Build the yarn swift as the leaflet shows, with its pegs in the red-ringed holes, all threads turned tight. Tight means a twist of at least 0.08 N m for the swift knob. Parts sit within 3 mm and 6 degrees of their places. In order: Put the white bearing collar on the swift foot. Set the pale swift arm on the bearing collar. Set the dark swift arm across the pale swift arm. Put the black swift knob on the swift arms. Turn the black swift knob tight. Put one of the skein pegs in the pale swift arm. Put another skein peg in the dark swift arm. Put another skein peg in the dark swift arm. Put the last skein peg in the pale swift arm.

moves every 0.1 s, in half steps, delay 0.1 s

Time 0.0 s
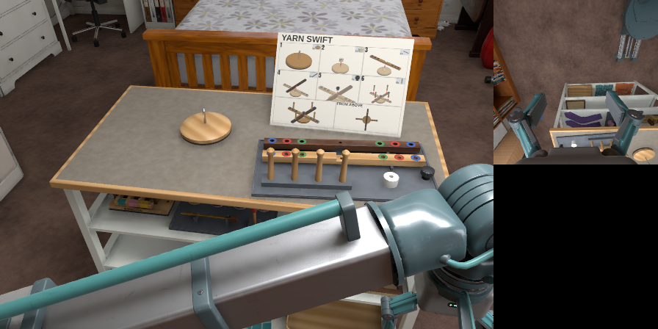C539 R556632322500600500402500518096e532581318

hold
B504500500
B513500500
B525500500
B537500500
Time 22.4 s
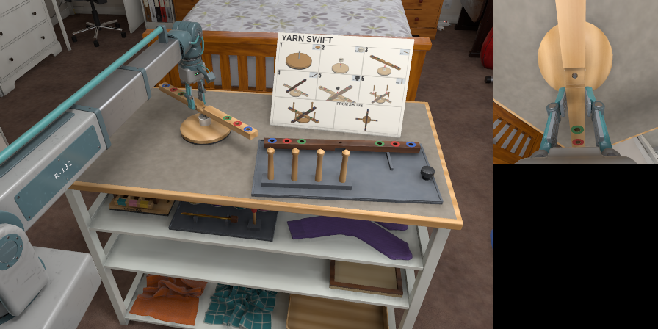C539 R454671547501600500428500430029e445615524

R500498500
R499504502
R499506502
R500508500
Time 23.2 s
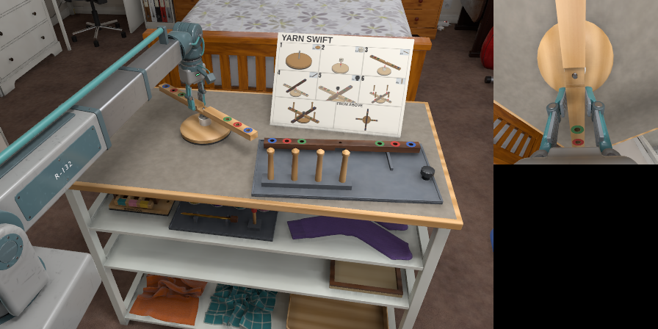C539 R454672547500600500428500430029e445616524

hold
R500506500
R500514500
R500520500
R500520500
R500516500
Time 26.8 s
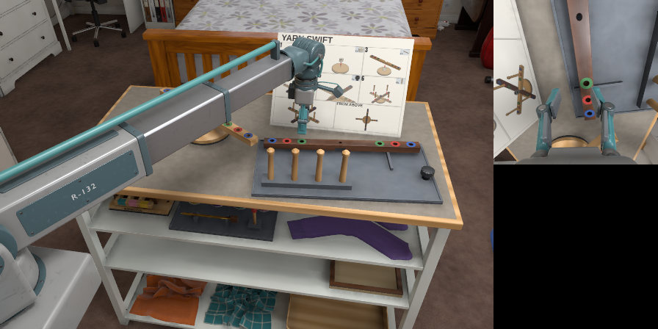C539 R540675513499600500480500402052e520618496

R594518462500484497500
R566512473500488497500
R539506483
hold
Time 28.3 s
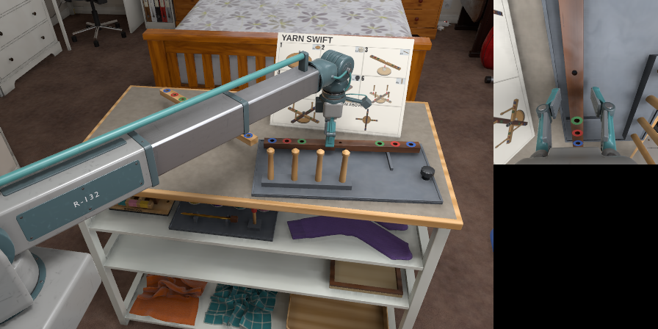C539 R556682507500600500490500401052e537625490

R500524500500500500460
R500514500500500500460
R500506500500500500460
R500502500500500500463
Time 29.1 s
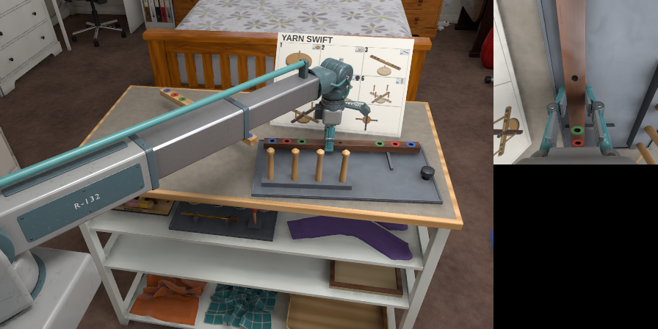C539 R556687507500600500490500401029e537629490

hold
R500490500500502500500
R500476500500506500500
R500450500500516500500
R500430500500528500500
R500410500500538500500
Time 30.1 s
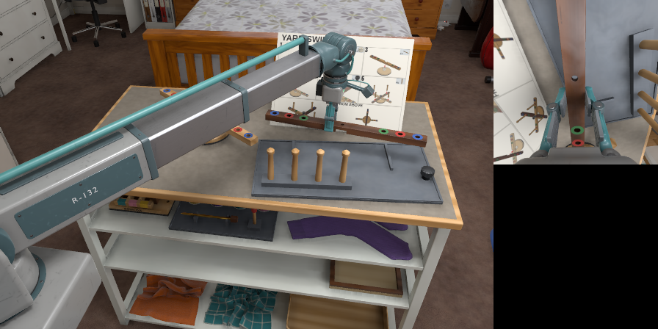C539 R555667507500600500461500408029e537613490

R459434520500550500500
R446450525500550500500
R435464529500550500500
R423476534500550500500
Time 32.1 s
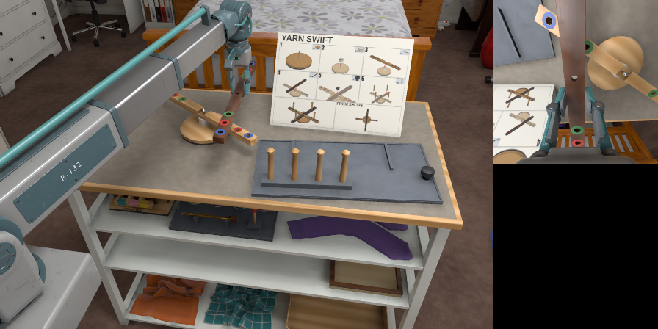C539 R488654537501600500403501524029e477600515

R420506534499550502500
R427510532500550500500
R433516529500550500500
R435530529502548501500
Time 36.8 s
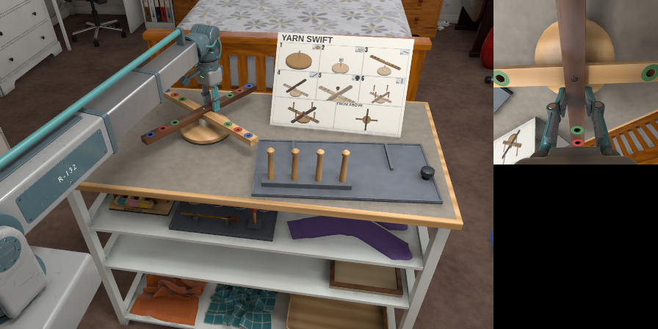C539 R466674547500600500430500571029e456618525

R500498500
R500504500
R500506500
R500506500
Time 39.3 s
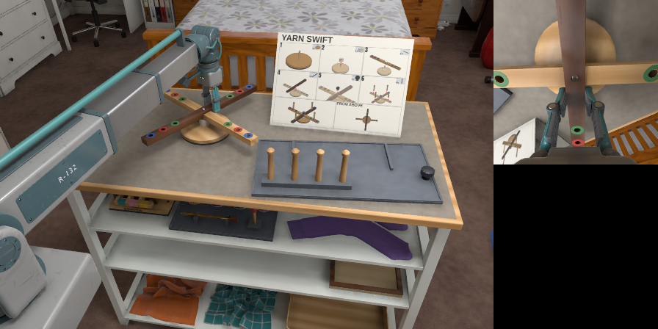C539 R466675547500600500430500571029e456618524

R499508502500500500523
R500504500
hold
hold
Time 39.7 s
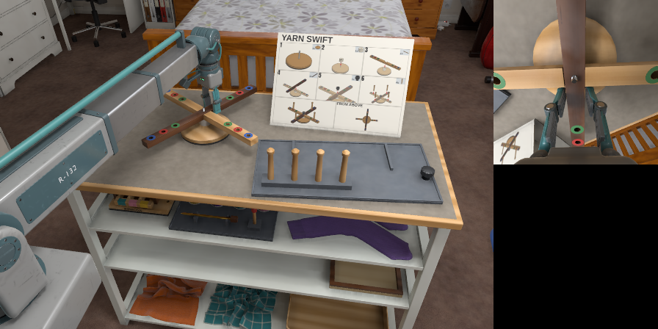C539 R466676547500600500430500571040e456620525

hold
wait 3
R500488500500498500500
R504472498500496500500
R522450490500492500500
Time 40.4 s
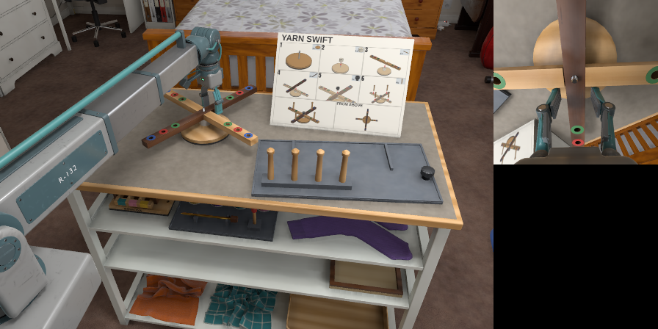C539 R466676547500600500430500571052e456619525

R545436476500486500500
R577444461500482500500
R603464449500480500504
R621484441500480500500
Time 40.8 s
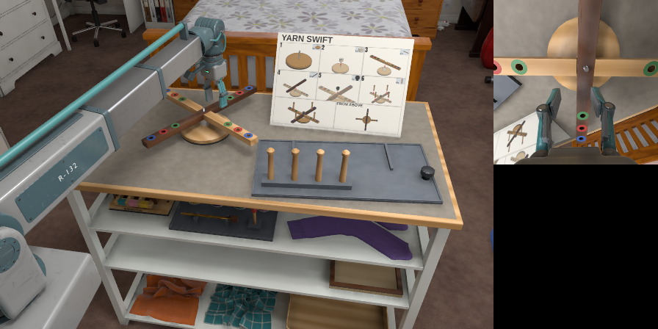C539 R472668544500600500425500567052e461612522

R627498436500480500500
R629506434500482500500
R629510434500482500500
R630512436500482500500
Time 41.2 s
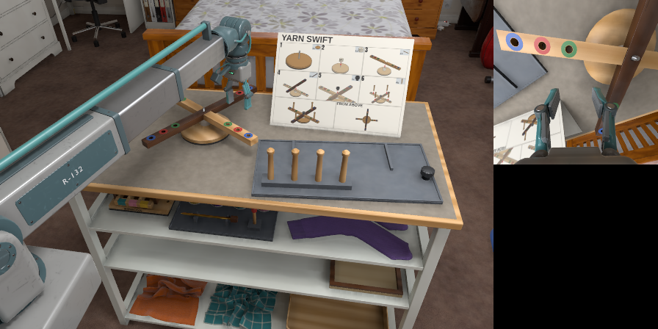C539 R491666535500600500419500558056e478611513

R630512436500482500500
R630510436500482500500
R632510434498482499500
R630510433498482499500
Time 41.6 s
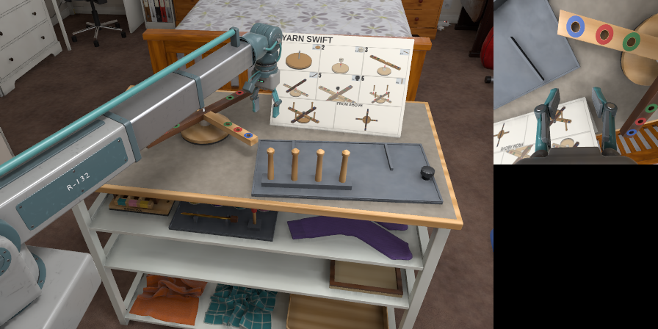C539 R512668525499600500413499550056e497612505

R630512433500482497500
R629512434501482498500
R630512436500482500500
R630512436500482500500
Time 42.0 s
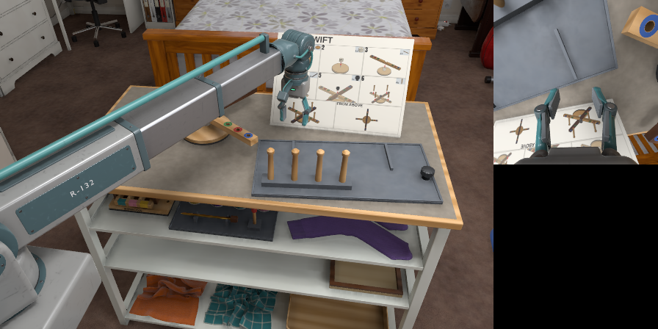C539 R533670514500600500409500541056e516614496

R630512436500482500500
R630510436500482500500
R630510436498482499500
R630510436500482497500
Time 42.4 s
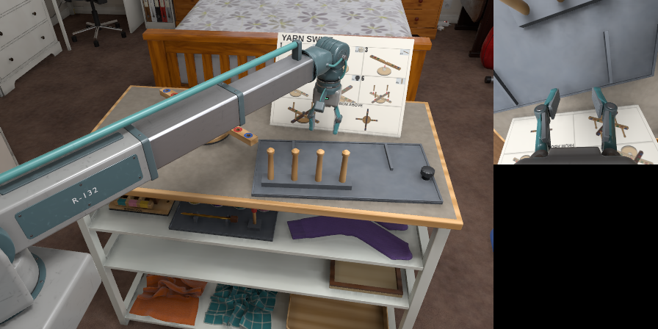C539 R553671504499600500405499531056e535615487

R630512433500482497500
R630510433500482500500
R630510433500482500500
R630510436500482500500
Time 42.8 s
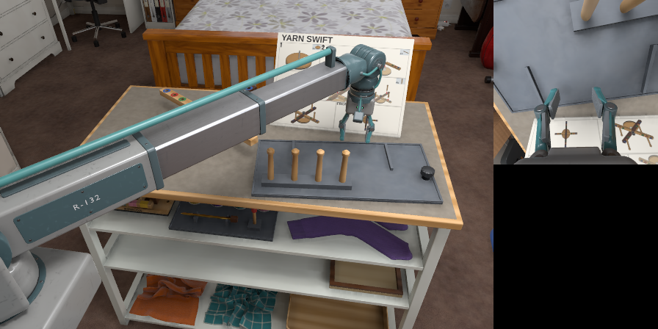C539 R574673493500600500402500522056e554617479

R630512436500482500500
R630512436500482500500
R629512434500484500500
R623510438500484497500
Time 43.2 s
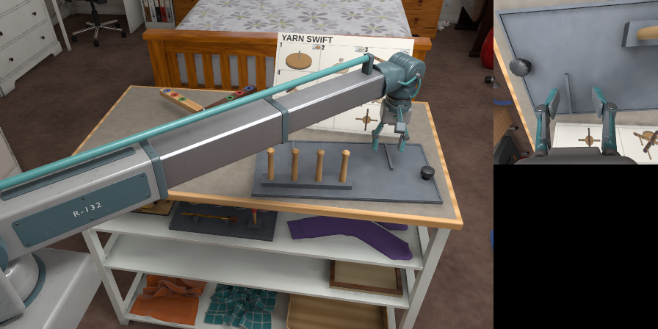C539 R595675483499600500401499512056e574618470

R614510442500486497500
R589508456501488498500
R564506469500490500500
R537502482
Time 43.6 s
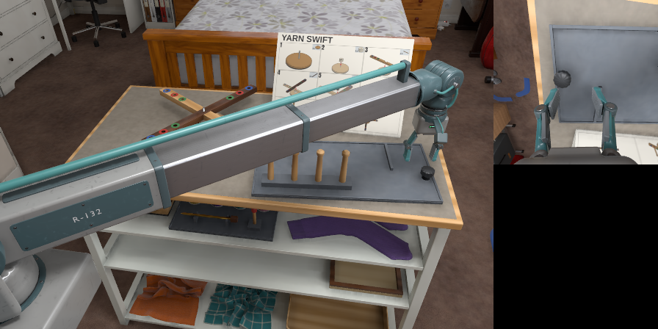C539 R613677474500600500400500504056e591620462

hold
hold
hold
hold
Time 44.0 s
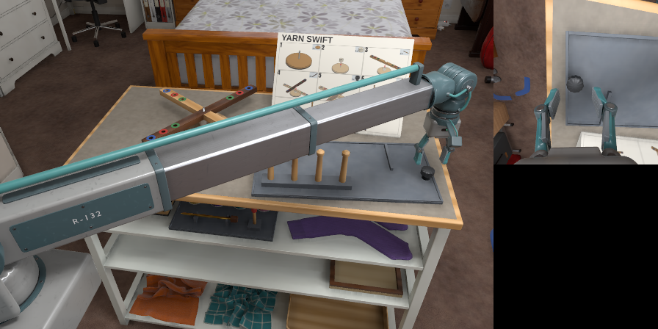C539 R618677471500600500400500501056e596620461

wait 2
R500508500
R501518498
R501534498
R501544498
R500542500
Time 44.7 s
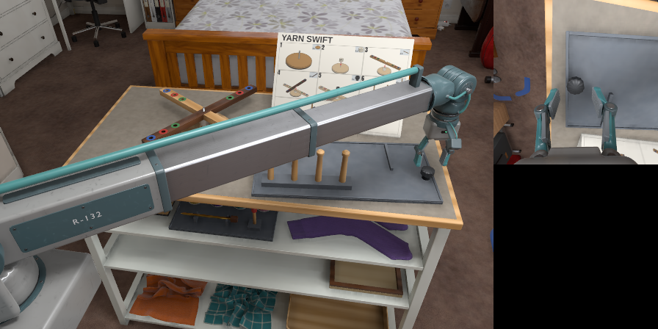C539 R618679471500600500400500501056e596622460

R500534500500500500460
R500522500500500500460
R500514500500500500460
hold
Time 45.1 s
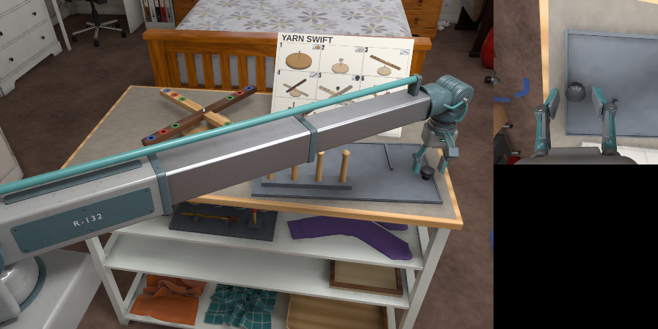C539 R618685471500600500400500501056e596627460

R500504500500500500460
R500502500500500500461
hold
hold
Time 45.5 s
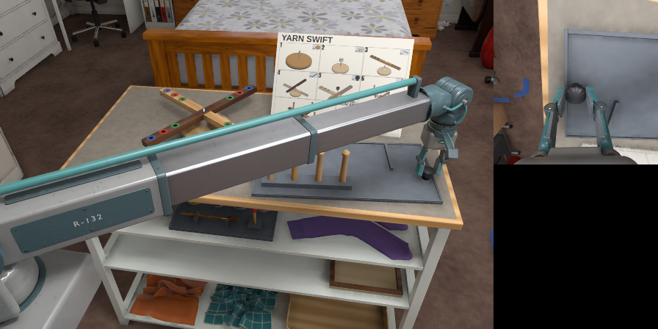C539 R618686471500600500400500501034e596628460

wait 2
R500488500500498500500
R496474502500496500500
R475464510500488500500
R449460522500478500500
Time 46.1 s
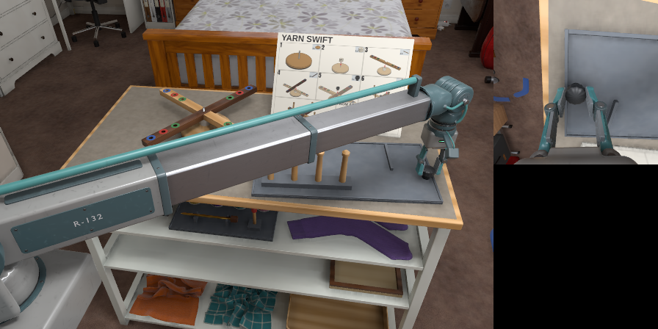C539 R618685471500600500400500500034e596627460

R423466534500466500500
R406472541500458500500
R390476547500452500500
R379478554500448500500
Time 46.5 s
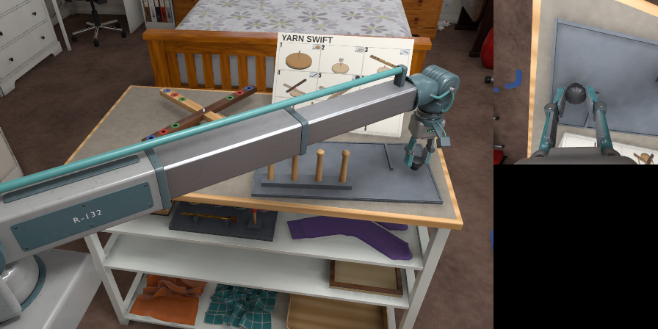C539 R608679476500600500401500484034e586622464

R371480557500448500500
R367480559500448500500
R365480558500448500500
R365480558502448501500
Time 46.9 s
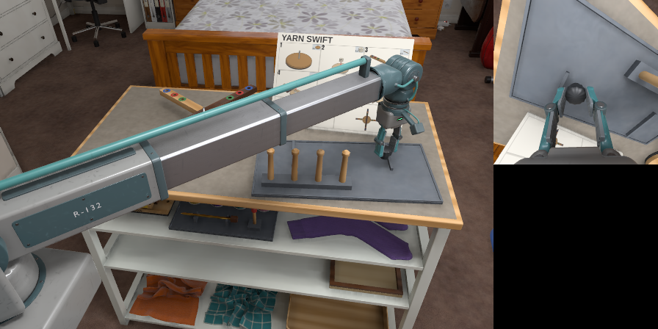C539 R588676484500600500410500457034e567619471

R367478559502448501500
R368478557502448501500
R367478559500448500500
R365480558500448500500
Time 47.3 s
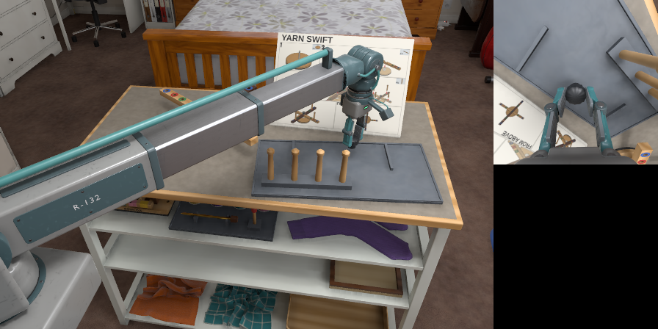C539 R567672494500600500426500433034e547616479

R365480558500448500500
R368480557500448500500
R367480559500448500500
R367480559500448503500
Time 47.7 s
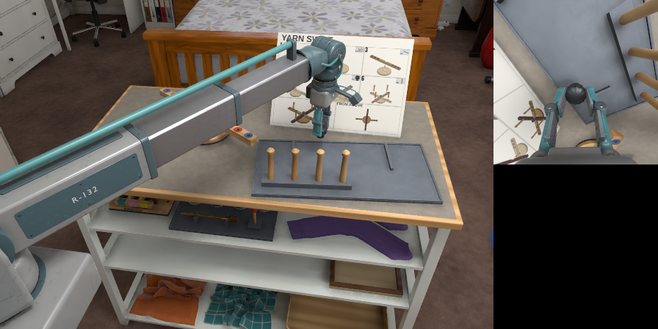C539 R546669503500600500448500415034e527613486

R367480559500448503500
R368478557502448501500
R365478558500448500500
R365480558500448500500
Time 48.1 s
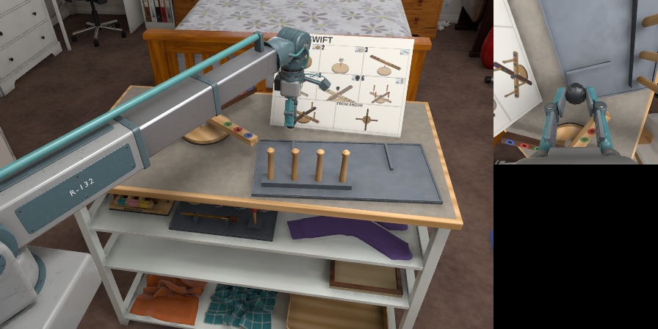C539 R524666513500600500474500403034e508610494

R365480558500448500500
R367480559500448500500
R367480559502448501500
R367480559502448501500
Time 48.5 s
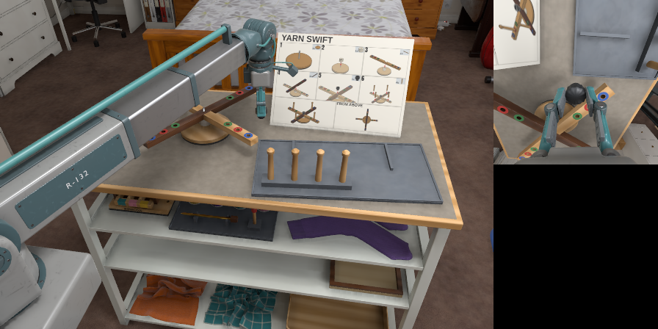C539 R503662522500600500503500400034e488607502

R368480557500446503500
R372480556499448502500
R382484551500448500500
R391490546500448500500
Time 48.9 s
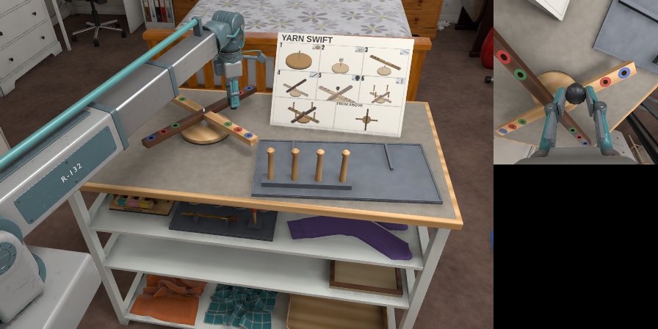C539 R482659531500600500532500405034e470605509

R402496542502454501500
R411502539502460501500
R431512530500470500500
R453520520500478500500
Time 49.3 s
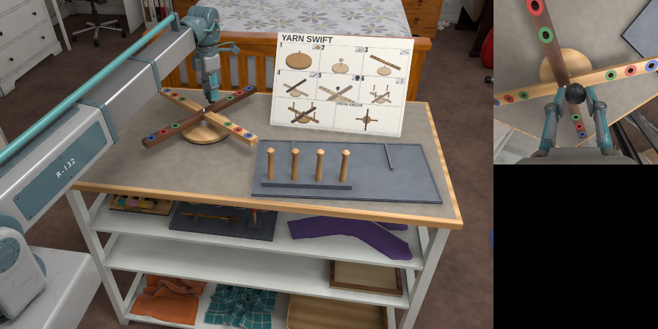C539 R465658538500600500555500417034e455604515

R475518510
hold
hold
hold
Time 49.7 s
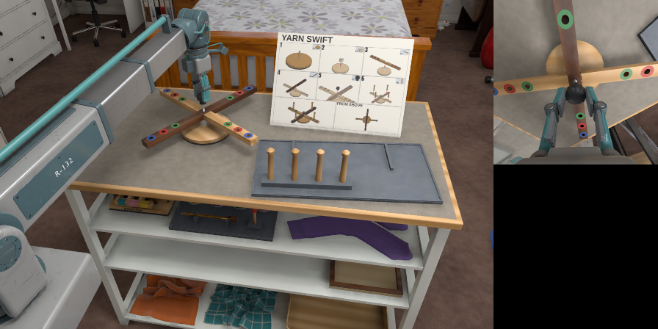C539 R459661541500600500563500422034e450606518

hold
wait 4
R500510500
R500520503
R500528503
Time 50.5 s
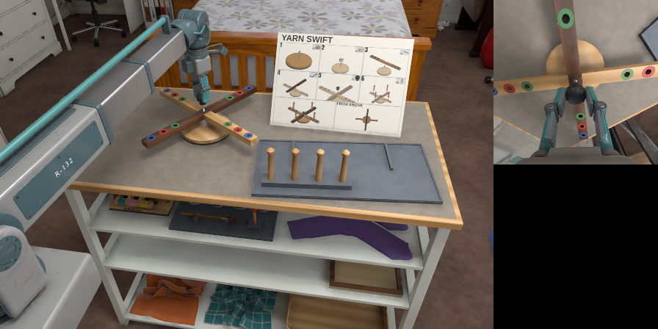C539 R459661541500600500563500422034e450606518

R502530501
R500528500
R500522500
R500514500
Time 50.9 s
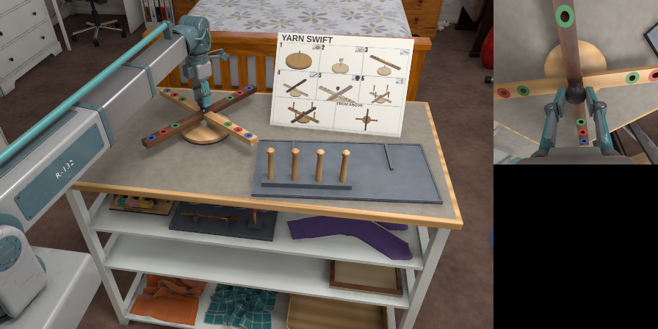C539 R459666541500600500563500422034e450610518

hold
hold
hold
hold
R500502500500542500500
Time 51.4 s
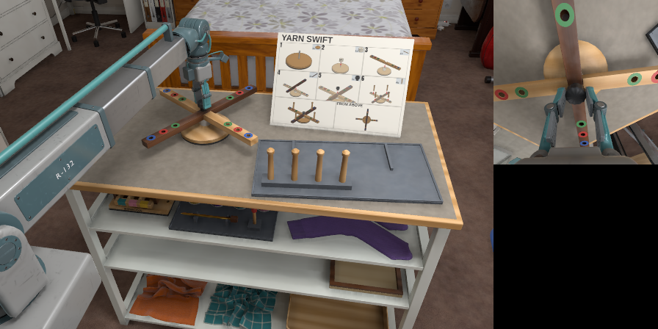C539 R459667541500600500563500422034e450612518

R500502500500586500500
R500502500500622500500
R500502500500636500500
R500502500500642500500
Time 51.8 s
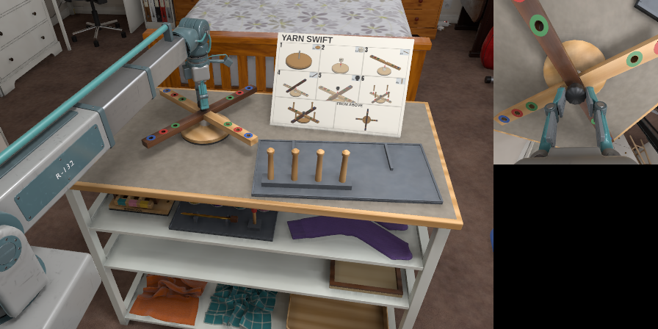C539 R459667541500600500524500403034e450612518

R501502498500644500500
R501502498500644500500
R501502498500644500500
R501502498500644500500
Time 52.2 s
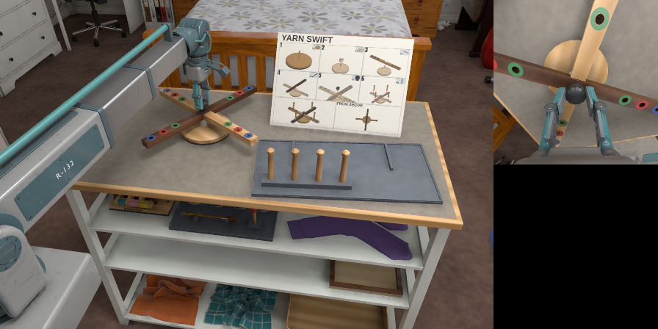C539 R459667541500600500448500415034e450612518

R500502497500644500500
R500502497500644500500
R500502497500644500500
R500502497500644500500
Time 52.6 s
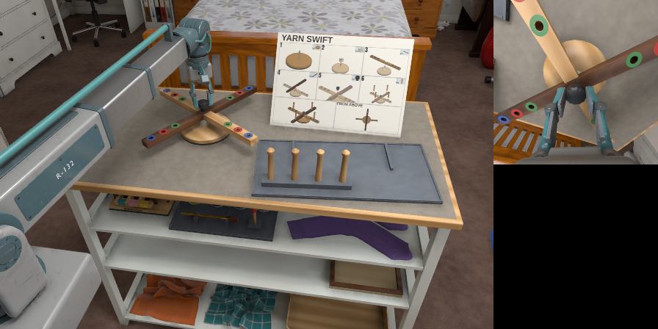C539 R459667541500600500403500477034e450612518

R500502497500644500500
R500500497500644500500
R500500497498644499500
R498500499499644502500
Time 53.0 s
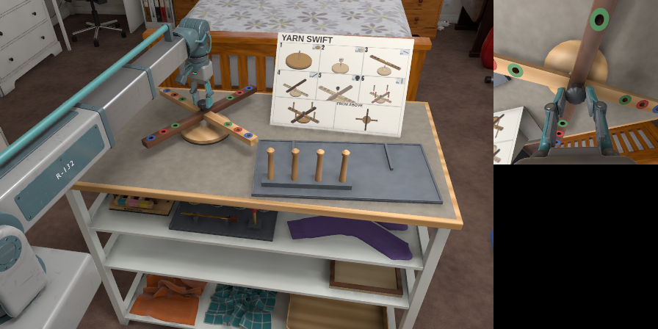C539 R459667541500600501415500553034e450612518

R498500499499644502500
R498500499500644500500
R498500499499644502500
R498500499499644502500
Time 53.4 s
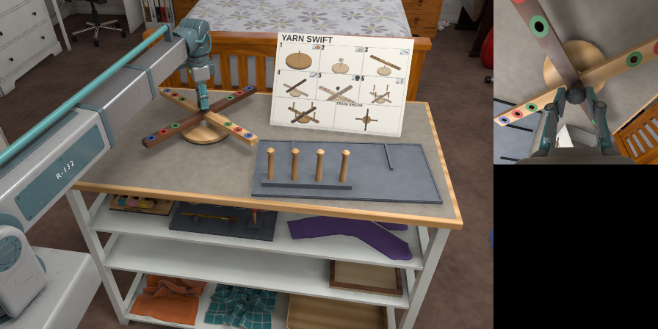C539 R460667541500600501477499597034e450612518

R498500499499644502500
R498500499499644502500
R498500499499644502500
R498500499499644502500
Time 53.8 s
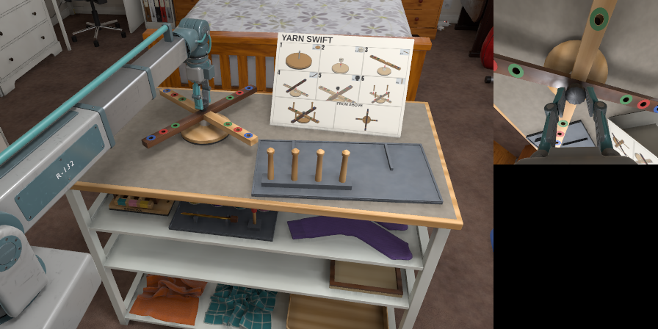C539 R460667541500600500553500585034e450612518

R498500499499644502500
R498500499499644502500
R498500499499636502513
R500500500499600502500
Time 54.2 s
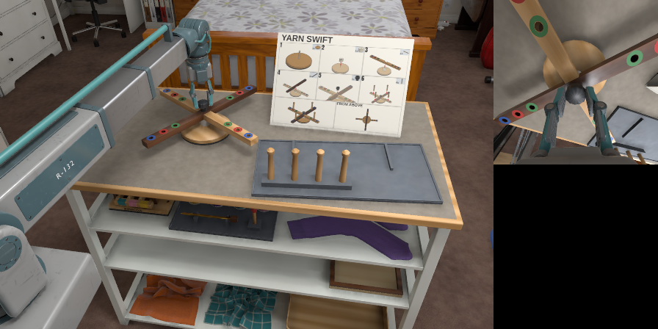C539 R459667541500600500598500522034e450612518

hold
R500500500
R500500500500508500500
hold
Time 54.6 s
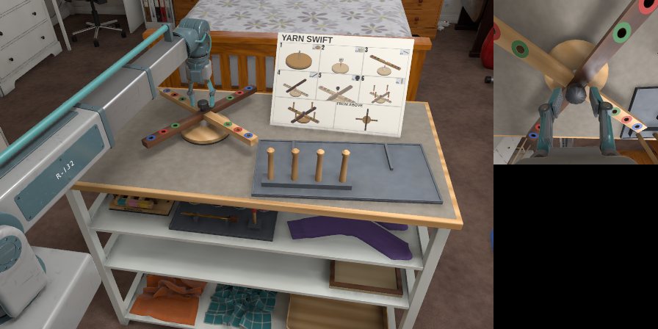C539 R459667541500600500599500489047e450612518

hold
hold
R500500500500454500500
R500500500500408500500
R500500500500372500500
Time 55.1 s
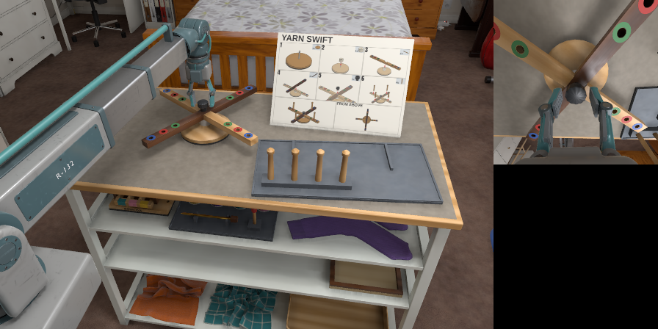C539 R459667541500600500600500493047e450612518

R500500500500358500500
R500500500500352500500
R500500500500350500500
R500500500500350500500
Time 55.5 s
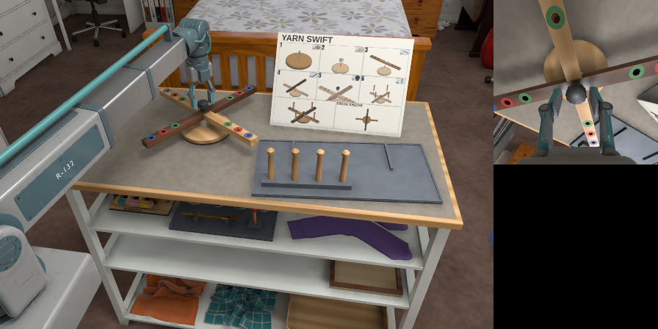C539 R459667541500600500579500561047e450612518

R500500500500350500500
R500500500500348500500
R500500500500348500500
R500500500499348502500
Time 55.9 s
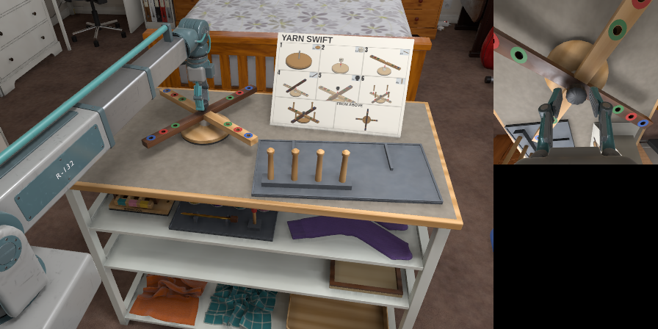C539 R459667541500600500509500600047e450612518

R500500500499350502500
R500500500500350500500
R500500500500350500500
R500500500500348500500
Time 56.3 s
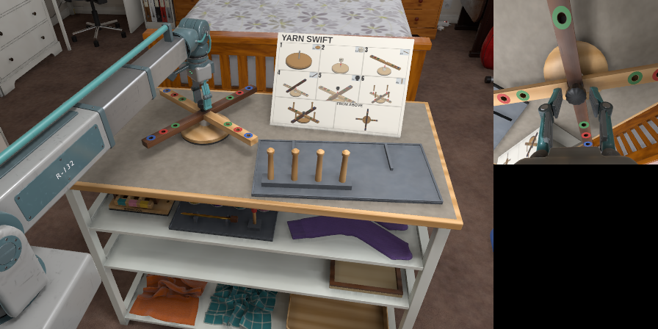C539 R459667541500600500433500574047e450612518

R500500500500348500500
R500500500500348500500
R500500500500350500500
R500500500500350500500
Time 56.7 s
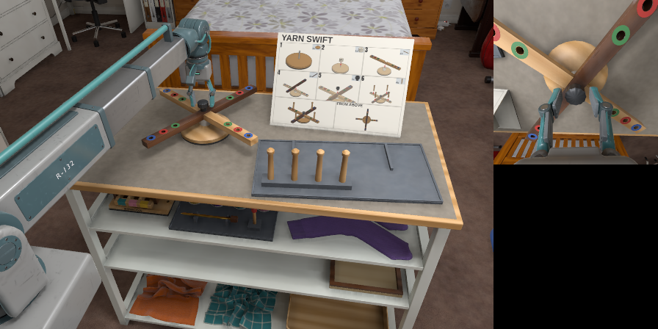C539 R459667541500600500400500500047e450612518

R500500500500350500500
R500500500500348500500
R500500500500348500500
R500500500500348500500
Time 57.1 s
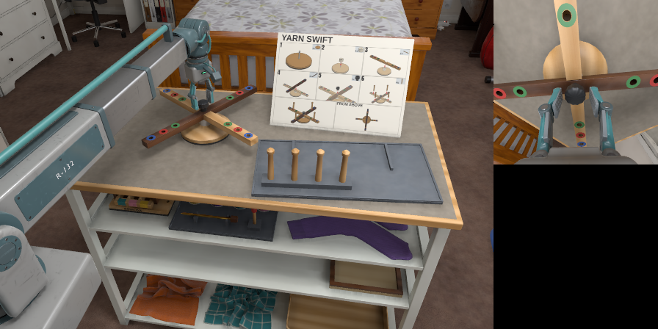C539 R459667541500600500432500427047e450612518

R500500500500356500500
R500500500500396500500
R500500500500440500460
R500500500500470500460
